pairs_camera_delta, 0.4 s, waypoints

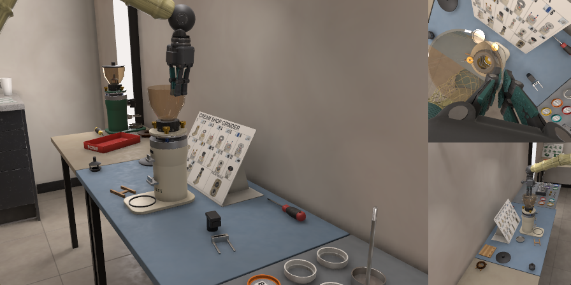R -119 -177 1303, -7 94 33, 74 27 -61, 7. Base. Camera 594, -1 -96 -27

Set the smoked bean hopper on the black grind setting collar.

position x=+1 y=+7 z=+2 rotation rx=+0.2 ry=+0.0 rz=+0.1 grip=-7
